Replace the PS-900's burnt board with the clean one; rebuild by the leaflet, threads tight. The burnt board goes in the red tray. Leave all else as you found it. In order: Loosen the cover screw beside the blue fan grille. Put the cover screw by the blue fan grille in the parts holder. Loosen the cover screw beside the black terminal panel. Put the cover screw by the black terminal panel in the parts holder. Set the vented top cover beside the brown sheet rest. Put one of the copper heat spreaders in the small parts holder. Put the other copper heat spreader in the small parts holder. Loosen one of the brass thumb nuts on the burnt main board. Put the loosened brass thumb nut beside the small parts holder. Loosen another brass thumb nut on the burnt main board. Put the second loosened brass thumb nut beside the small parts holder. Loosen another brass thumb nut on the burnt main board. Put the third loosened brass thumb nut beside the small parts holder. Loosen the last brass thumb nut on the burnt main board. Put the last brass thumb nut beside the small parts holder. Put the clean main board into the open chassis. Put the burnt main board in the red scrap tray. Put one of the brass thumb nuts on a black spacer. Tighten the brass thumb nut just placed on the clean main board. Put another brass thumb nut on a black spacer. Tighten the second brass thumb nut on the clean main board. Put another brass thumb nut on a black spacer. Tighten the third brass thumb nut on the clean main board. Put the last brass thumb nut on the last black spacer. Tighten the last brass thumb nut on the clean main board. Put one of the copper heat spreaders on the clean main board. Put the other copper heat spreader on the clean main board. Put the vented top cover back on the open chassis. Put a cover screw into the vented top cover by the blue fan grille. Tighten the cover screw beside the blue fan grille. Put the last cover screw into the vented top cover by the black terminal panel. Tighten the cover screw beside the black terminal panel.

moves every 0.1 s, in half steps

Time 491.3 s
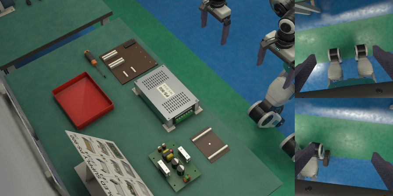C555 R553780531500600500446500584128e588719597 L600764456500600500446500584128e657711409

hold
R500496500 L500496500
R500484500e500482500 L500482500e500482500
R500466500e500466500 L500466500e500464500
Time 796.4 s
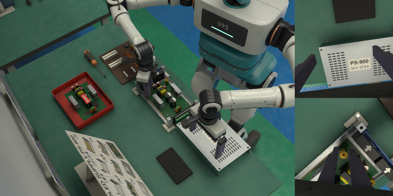C555 R478811477500600500516500599024e448742546 L532782396500600500442500582128e606717403

R500500500500382500500 Le503498501
R500498500500380500500
R500500500500380500500
R500502500501382502500
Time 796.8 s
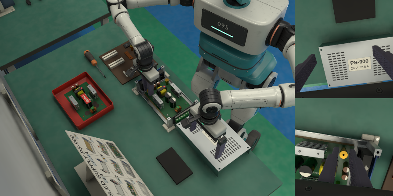C555 R478811477500600500433500574024e448740546 L532782396500600500442500582128e606716403

R500500500501382502500
R500500500500380500500
R500500500500380500500
R500500500500390500476
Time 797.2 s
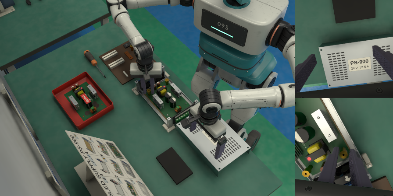C555 R478811477500600500400500494024e448740546 L532782396500600500442500582128e606717403

R500500500500430500500
hold
R500500500501496502500
hold
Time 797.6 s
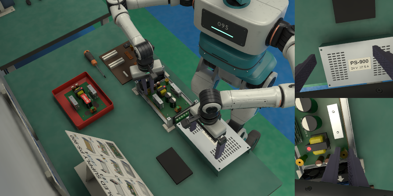C555 R478811477500600500404500473017e448740546 L532782396500600500442500582128e606717403

hold
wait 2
R500500500500550500500
R500500500500600500500e500498500
R500500500500618500500
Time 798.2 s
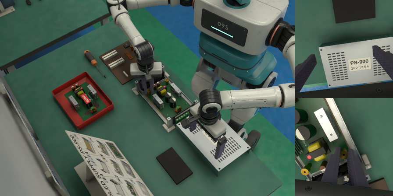C555 R478811477500600500401500510017e448740546 L532781396500600500443500582128e606716403

R500500500500618500500
R500500500500620500500e499498503
R500500500500620500500
R500500500500620500500
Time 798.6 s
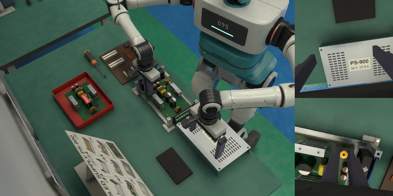C555 R478811477500600500446500584017e448740546 L532782396500600500442500582128e606716403

R500500500500618500500
R500500500500618500500
R500500500500620500500e499494498
R500500500500620500500
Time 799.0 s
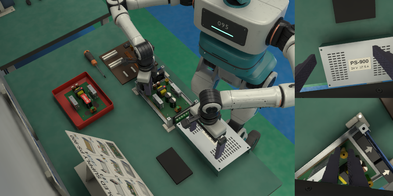C555 R478811477500600500532500595017e448741546 L532782396500600500442500582128e606717403

R500500500500620500500
R500500500500620500500
R500500500500618500500
R499500498500618500500
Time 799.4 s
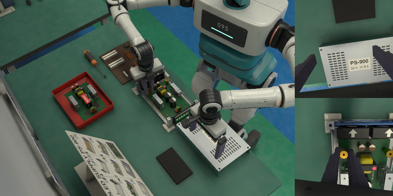C555 R478811477500600500590500544017e448741546 L532781396500600500442500582128e606717403

R500498500500620500500
R500498500500620500500
R500498500500620500500e500494500
R499498498500620500500
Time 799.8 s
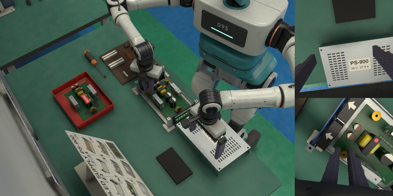C555 R478811477500600500585500447017e448742546 L532782396500600500443500582128e606717403

R499498498500618500500
R499498498500618500500
R500498500500620500500
R500498500500620500500
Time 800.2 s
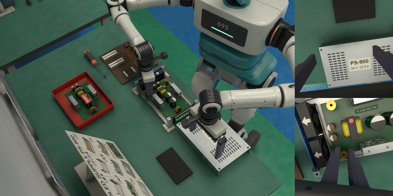C555 R478811477500600500523500403017e448743546 L532782396500600500442500582128e606717403

R500498500500618500500
R500498500500618500500e500498500
R500498500500604500510
R500498500500520500507
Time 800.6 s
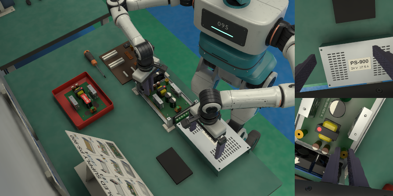C555 R478811477500600500439500421017e448743546 L532781396500600500442500582128e606716403

R500498500500430500500
R500498500500388500500
R500500500500382500500e500494500
R500502500500382500500
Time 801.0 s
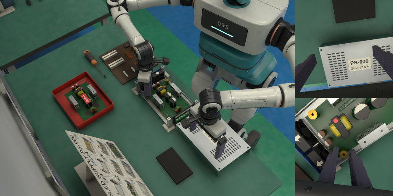C555 R478811477500600500494500400024e448743546 L532782396500600500442500582128e606716403

R500500500500380500500
R500502500500380500500
R500500500500380500500
R500500500500380500500e499490498
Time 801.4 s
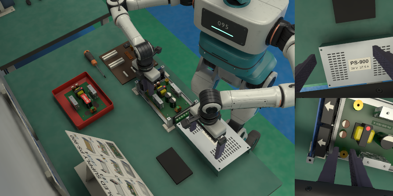C555 R478811477500600500567500426024e448743546 L532782396500600500442500582128e606716403

R500500500500382500500
R500498500500382500500
R500498500500380500500
R500502500500380500500
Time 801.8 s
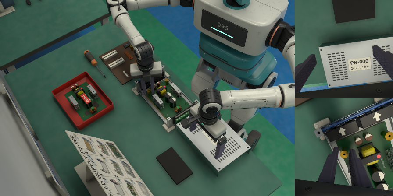C555 R478811477500600500599500517024e448741546 L532781396500600500442500582128e606717403

R500500500500382500500
R500500500500382500500e499490503
R500500500500380500500
R500500500500380500500
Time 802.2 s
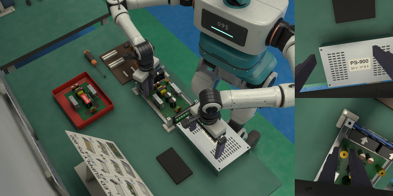C555 R478811477500600500548500588024e448740546 L532781396500600500443500582128e606716403

R500500500500382500500
R500500500500382500500
R500500500500380500500
R498500501500380500500
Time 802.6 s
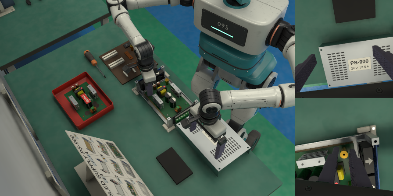C555 R478811477500600499461501592024e448741546 L532782396500600500442500582128e606717403

R498500501501382502500e499490498
R500500500501382502500
R502498499502380499500
R500500500502380499500
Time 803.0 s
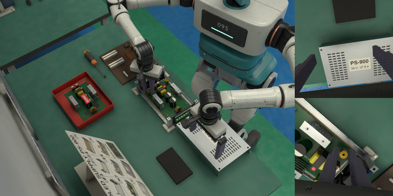C555 R478811477500600500404500527024e448740546 L532782396500600500442500582128e606717403

R500502500500390500476
R500500500500430500500
R500500500500474500500
hold
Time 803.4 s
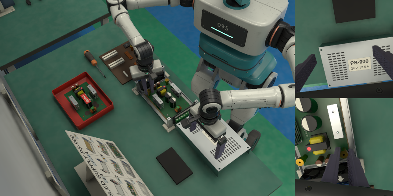C555 R478811477500600500404500473016e448740546 L532782396500600500442500582128e606717403

hold
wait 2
R500500500500550500500
R500500500500600500500
R500500500500618500500
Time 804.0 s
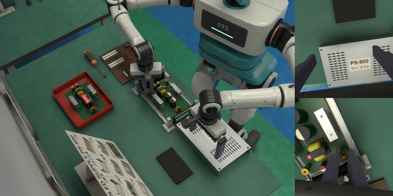C555 R478811477500600500400500499016e448741546 L532782396500600500442500582128e606717403

R500500500500618500500
R500500500500620500500e500498500
R500500500500620500500
R500500500500618500500
